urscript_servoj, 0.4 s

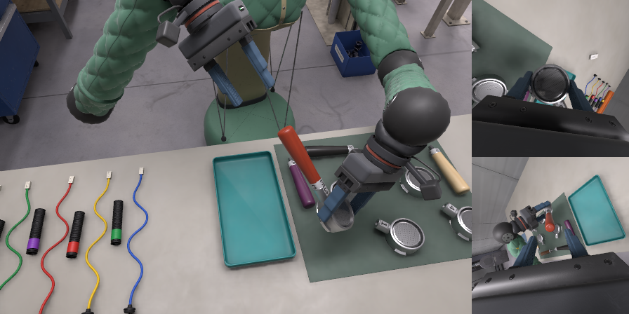R joints 57 44 -19 118 -112 97 77, 762 -287 1156, 61 38 -70, -27 -73 -63, 55. L joints 66 2 -42 75 -124 91 58, 941 -175 979, 22 -49 -84, 6 -85 52, 69. Torso joints 562. Camera 1113 -421 1506, -55 16 -82, 31 95 -2
servoj([0.9909, 0.7715, -0.3316, 2.0677, -1.9485, 1.6949, 1.3512]) # right
rq_move(126) # right
servoj([1.1483, 0.0382, -0.7262, 1.3058, -2.1602, 1.5825, 1.0095]) # left
rq_move(95) # left
set_torso([0.562])

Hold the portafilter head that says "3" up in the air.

servoj([0.9945, 0.7272, -0.3629, 2.0522, -2.0145, 1.6951, 1.4783]) # right
servoj([1.1417, 0.0328, -0.7040, 1.3250, -2.1544, 1.6114, 1.1256]) # left
rq_move(118) # left
